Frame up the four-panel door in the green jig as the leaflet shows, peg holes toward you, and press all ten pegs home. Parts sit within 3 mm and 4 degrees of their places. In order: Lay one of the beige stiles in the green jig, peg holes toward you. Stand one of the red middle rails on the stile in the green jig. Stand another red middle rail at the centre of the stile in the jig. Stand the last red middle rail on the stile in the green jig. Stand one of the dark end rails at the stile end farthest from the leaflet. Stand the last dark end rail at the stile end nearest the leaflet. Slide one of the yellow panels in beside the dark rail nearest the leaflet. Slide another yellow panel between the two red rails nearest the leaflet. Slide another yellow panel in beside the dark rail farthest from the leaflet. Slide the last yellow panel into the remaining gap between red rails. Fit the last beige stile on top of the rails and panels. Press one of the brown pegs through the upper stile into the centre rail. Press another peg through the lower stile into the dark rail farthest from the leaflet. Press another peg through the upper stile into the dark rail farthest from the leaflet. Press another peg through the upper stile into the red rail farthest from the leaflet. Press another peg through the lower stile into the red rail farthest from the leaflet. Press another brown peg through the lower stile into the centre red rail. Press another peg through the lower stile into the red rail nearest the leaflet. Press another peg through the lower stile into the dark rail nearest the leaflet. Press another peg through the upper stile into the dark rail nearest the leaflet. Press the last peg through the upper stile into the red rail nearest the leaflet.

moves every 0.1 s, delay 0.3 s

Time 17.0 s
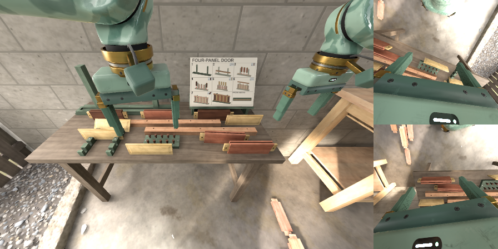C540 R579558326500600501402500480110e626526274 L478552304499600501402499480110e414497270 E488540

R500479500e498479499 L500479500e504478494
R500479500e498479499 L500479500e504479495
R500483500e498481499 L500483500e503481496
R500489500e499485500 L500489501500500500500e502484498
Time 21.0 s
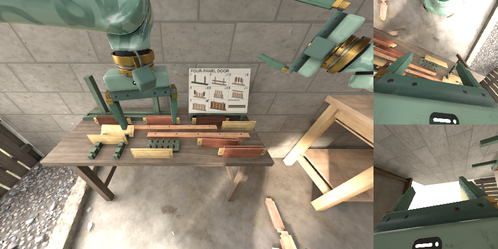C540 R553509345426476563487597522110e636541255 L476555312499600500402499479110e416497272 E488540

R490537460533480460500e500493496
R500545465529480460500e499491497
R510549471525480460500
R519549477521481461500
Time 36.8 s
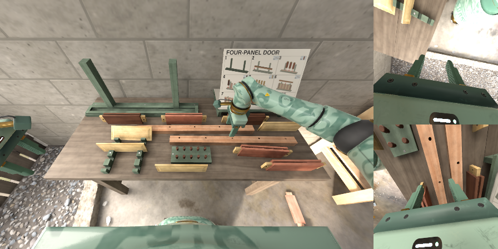C552 R550623338501600500501500600062e604567288 L389594286500600500519500402054e363527219 E500551

R501516501
R501525500
R501528500
R500526500
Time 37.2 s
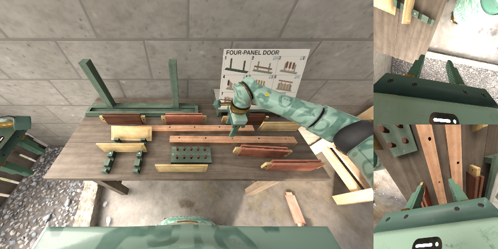C552 R550624338501600500501500600062e603567288 L389593286500600500519500402054e363527220 E500551

R500520500
R500510500
R500503500
hold
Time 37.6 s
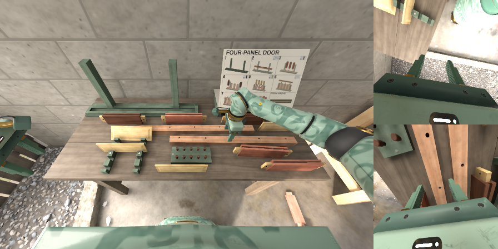C552 R550637338501600500501500600062e601573287 L389593286500600500519500402054e363527220 E500551

hold
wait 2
R500507499
R500515498499500501500e498502500
R500521498
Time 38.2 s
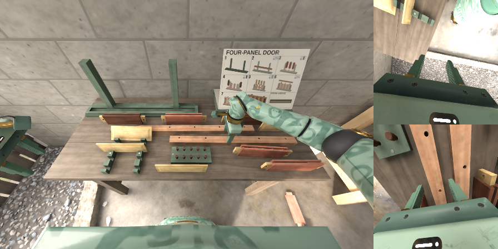C552 R550638338501600500501500600062e601574287 L389593286500600500519500402054e363527220 E500551

R501523499500500500500
R500522498
R500518499
R500511499
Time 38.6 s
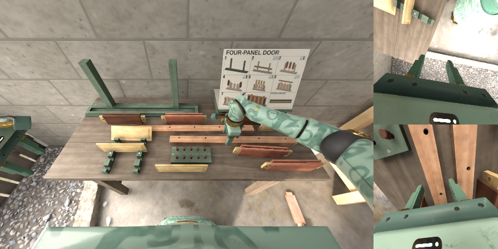C552 R550644338500600499501501600062e600575287 L389594286500600500519500402054e363527220 E500551

R500503500
hold
R500499500500500500460
R500500500500500500460
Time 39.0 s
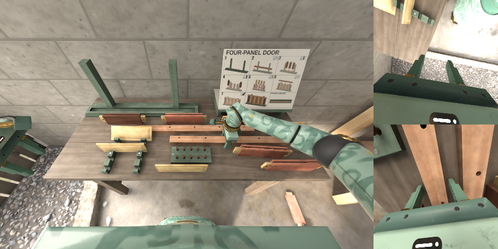C552 R550652337500600499501501600062e598579286 L389594286500600500519500402054e363527220 E500551

R500500500500500500460
R501500499500500500490
R501500499500500500490
R501500499500500500490
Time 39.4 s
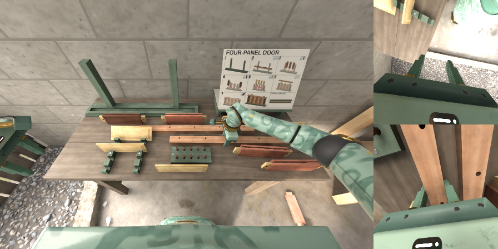C552 R550652338500600499501501600039e598579286 L389594286500600500519500402054e363527220 E500551

hold
R500500500
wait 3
R500490500
R500478500
R500462501
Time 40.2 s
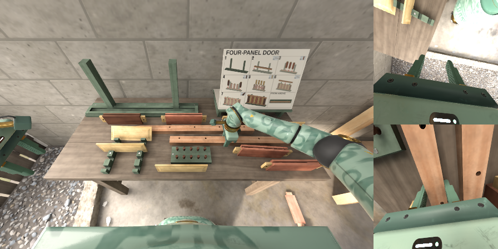C552 R550652338500600500501500600040e598579286 L389594286500600500519500402054e363527220 E500551

R499452499 L501499500
R493448498501499500500 L508497504497499499500
R487449497502497501500 L516494510494497497500
R476457493504495502500 L526491518491495496500
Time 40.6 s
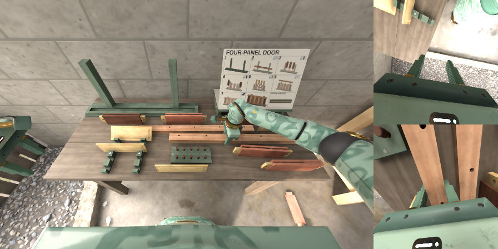C552 R550641338500600500501500600040e602572287 L389594286500600500519500402054e363527220 E500551

R466465490507493502500e494493508 L534488523488495495500
R458471487508491502500 L540487526486494494500
R455475487509490503500 L542486527485493494500e517541569
R454476486509490503500e483489513 L543484527485493494500e522519564
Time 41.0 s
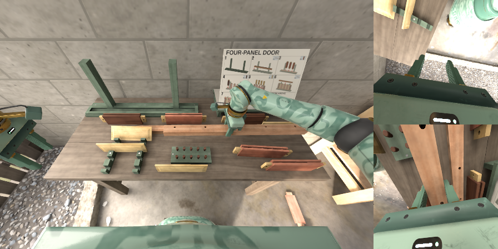C552 R544623336498600504497496600039e603565289 L396591290503600492522492403054e361534230 E500551

R455476485509491503500e481485515 L543483526486494494500e524502557
R455476485509491503500e479481517 L542484526486494494500e525494551
R455476486509490503500e476482516 L541485526486494494500e526490547
R454476486509489503500e473479516 L541484528486494494500e529488543
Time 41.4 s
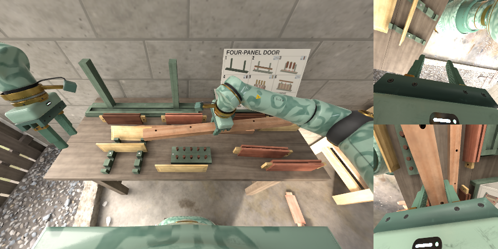C552 R526613330494598516485483597040e597563294 L413585302514595472530469410054e367551258 E500551

R455476485509490503500e471478514 L541484527487494494500e531489540
R455475485509491503500e468475514 L542484527487493493500e535490537
R454475485509490503500e466475512 L541484527486493493500e537489534
R454475485509490503500e464472509 L541484528486493494500e541489532
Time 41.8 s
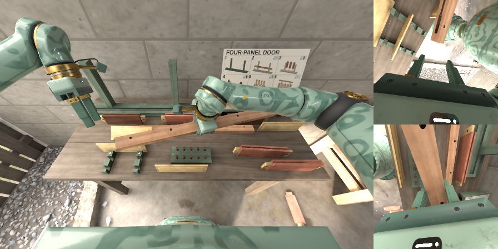C552 R507603325487595528473469591040e587555301 L431579313525585454534448421054e379547279 E500551

R455476485509490503500e463475506 L542485527487494494500e544489529
R455475485510490503500e463474504 L543490519488494494500e541497524
R457476486509491503500e464474501 L542497510489494494500
R465480488507493503500e471480499 L531505499493496496500
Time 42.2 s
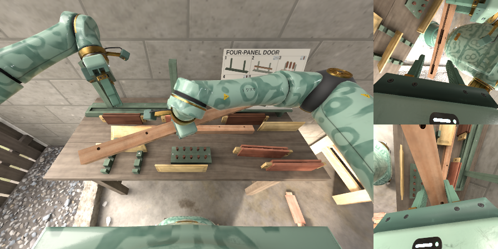C552 R487593318478590538462456582040e572545306 L448572325537572440535430438054e395541294 E500551

R475485491506494502500 L519510491
R487492496 L508508491500499499500
R496496498
hold
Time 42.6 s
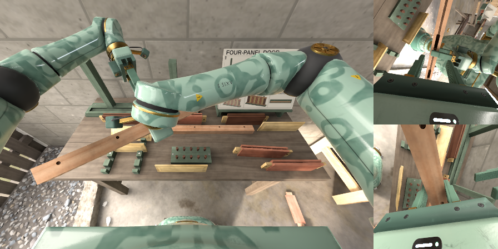C552 R470584312469584545455445571040e557535307 L465570330545559433534419452054e410543301 E500551

hold
L505505492
L510511483501500501500
L513517478
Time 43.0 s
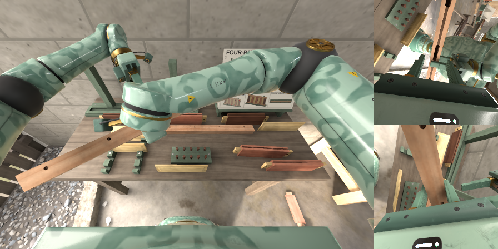C552 R466583311467582547453443568040e554534307 L467572328546558433534419452054e408546301 E500551

L514518478
L514517479
L512514482
L507508489
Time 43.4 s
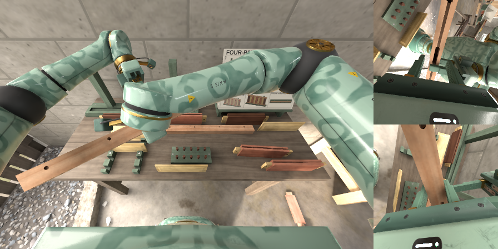C552 R466583312467582546454443568040e554534307 L471577321546559434535419452054e405555298 E500551

hold
hold
L500499499500500500460
L500499499500500500460
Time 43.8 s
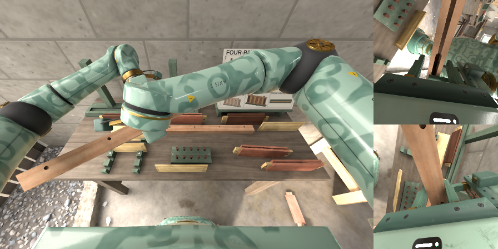C552 R466583312467582547454443568040e554534307 L475582316546559434534419452054e405560297 E500551

L500500499500500500460
L500500500501500500490
L500500500501500500490
L500500499501500501490
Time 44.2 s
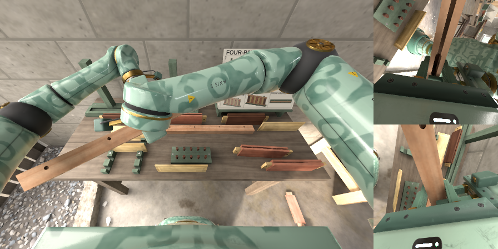C552 R466583312467582547454443568040e554534307 L475582316546559434534419452030e405560297 E500551

L500500499
hold
R501498499499500498500
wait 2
R500500499500500499522
